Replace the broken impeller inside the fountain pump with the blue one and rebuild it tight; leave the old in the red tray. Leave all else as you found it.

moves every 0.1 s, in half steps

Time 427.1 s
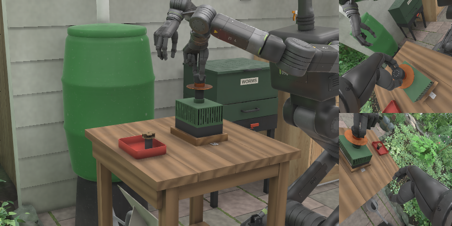C516 R499569714500600500443500418045t515517624i524577625m506577625r490540566l479539560e538542805 L526577652500600501512501401036t516479624i523427625m506428625r489457556l478458551e596554609

hold
hold
Lt500484496i499507499m500506498
L502498502498496498500t500494499i500502499m500502499
L502498502498482498500t500501500i500499500m500499500
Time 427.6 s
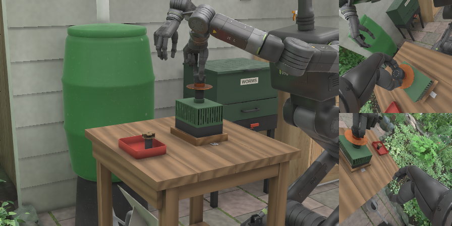C516 R499569714500600500443500418045t515517624i524577625m506577625r490540566l479539560e538542806 L526577652500600501511501401037t516480624i523427625m506428625r489457556l478458551e595554610

L504498501498466500500
L504498501500442500500t500501500i500498500m500498500e536496460
L504498499500424500500t501501500i500497500m500497500
L504498499500406500500t501504500i500494500m500494500r500501501l500500501
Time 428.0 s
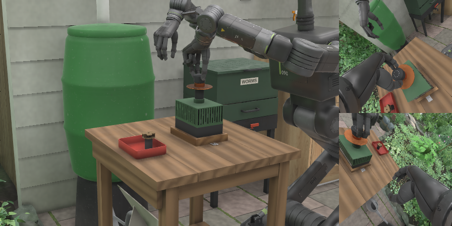C516 R499569714500600500443500418045t515517624i524577625m506577625r490540566l479539560e538542806 L526577652500600500545500410042t515483625i524425625m506426625r489457556l478458551e602554603

R504496499 L504498499500398500500t501505499m500494500r500502504l501502503
L504498501500392500500t500504500r500501503l501503504e542450477
L504498501500394500500r500501506l500501504
L504498499500392500500t499500500i500499500l500500503
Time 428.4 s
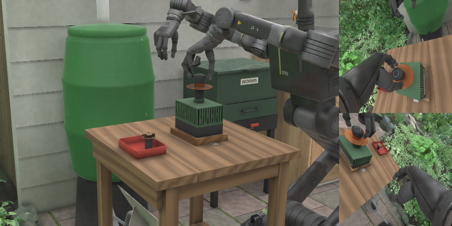C516 R499569714500600500443500418045t515517624i524577625m506577625r490540566l479539560e538542805 L526577652500600499592499461052t516487624i524421625m506420625r490459560l478460555e610545598

L502496500502392500500l500500503
L502496500500390502500r500500502
L500498500500384500500r500500502e462442559
L502498500500380500500l501500501
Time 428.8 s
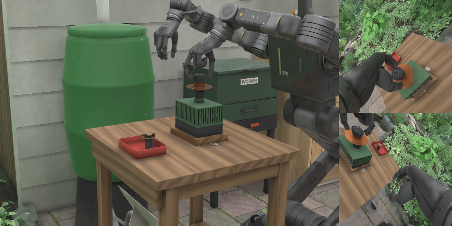C516 R499569714500600500443500418045t515517624i524577625m506577625r490540566l479539560e537542805 L526577652500600500594500534052t515487624i524420625m506420625r490459564l478460558e607535605

L502496500500380500500r500500502
L502498500500380500500r500501501l501500501
L504500499500380498500e443466606
L504498501500382498500e450466611
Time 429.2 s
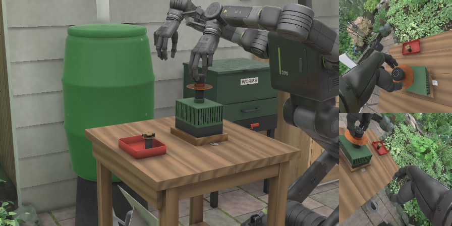C516 R499569714500600500443500418045t515517624i524577625m506577625r490540566l479539560e537542805 L526577652500600501540499592052t515487624i524420625m506420625r490460566l479460559e595528622

L504494501498394500500
L504496501500414500500
L504500499500434500500e473508557
L503500497500454500500
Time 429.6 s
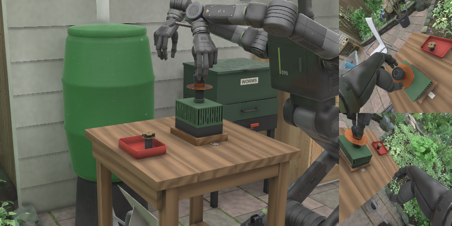C516 R499569714500600500443500418045t515517624i524577625m506577625r490540566l479539560e537542805 L526577652500600500479500598052t515487624i524420625m506420625r490460566l479460559e588528637

L502496500500478500500e492494530
hold
L504498499500500500500
hold
